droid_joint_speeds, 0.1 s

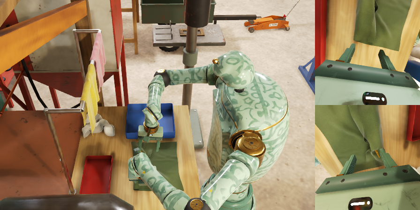R joints 85 15 -84 102 110 -110 31, 438 7 103, 10 8 -99, 100 0 10, 70. L joints 96 53 -97 108 124 -80 -15, 454 186 105, -5 -34 -94, -100 0 5, 69. Torso joints 330. Base. Camera 403 972 1235, -1 -75 -66, -100 1 0

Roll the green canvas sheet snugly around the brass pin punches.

[0.02, 0.02, 0.06, -0.18, 0.34, -0.02, -0.18, 0.37, -0.02, 0.09, 0.03, 0.09, -0.10, 0.08, -0.04, 0.37, 0.000, 0.000, 0.000, 0.00]
